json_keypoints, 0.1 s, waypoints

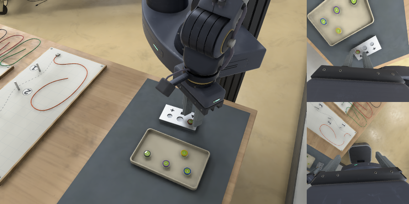R 445 15 269, 0 0 -100, 0 -100 0, 110. L 219 423 34, 0 0 -100, 21 -98 0, 28. Camera 436 764 526, -22 -62 -75, -94 33 1
{"right": {"points": [445.7, 15.7, 389.4, 445.3, 80.5, 269.3, 445.5, -49.5, 269.4]}, "left": {"points": [218.7, 422.9, 154.0, 223.6, 399.3, 34.0, 213.6, 446.2, 34.0]}}

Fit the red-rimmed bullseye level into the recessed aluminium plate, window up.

{"right": {"points": [445.2, 15.2, 389.6, 445.0, 80.1, 269.6, 445.2, -49.9, 269.6]}, "left": {"points": [218.2, 423.0, 168.8, 223.3, 399.2, 48.9, 213.3, 446.0, 48.7]}}
